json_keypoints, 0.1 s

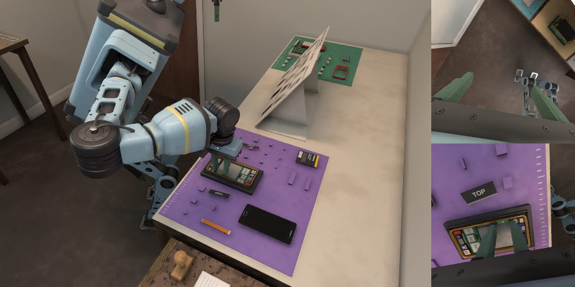R 352 -427 38, 0 0 -100, -89 46 0, 26. L 345 429 209, 0 0 -100, 0 -100 0, 110. Base. Camera 332 -1022 689, 0 74 -68, 100 0 0
{"right": {"points": [352.0, -427.4, 157.8, 372.3, -437.8, 37.7, 331.0, -416.6, 37.9]}, "left": {"points": [345.3, 429.0, 328.5, 345.4, 364.0, 208.5, 345.3, 494.0, 208.5]}, "base": [0.0, 0.0, 0.000]}

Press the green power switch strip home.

{"right": {"points": [361.0, -431.5, 158.8, 381.3, -441.9, 38.7, 339.9, -420.6, 38.9]}, "left": {"points": [345.4, 428.9, 328.5, 345.5, 363.9, 208.5, 345.4, 493.9, 208.5]}}
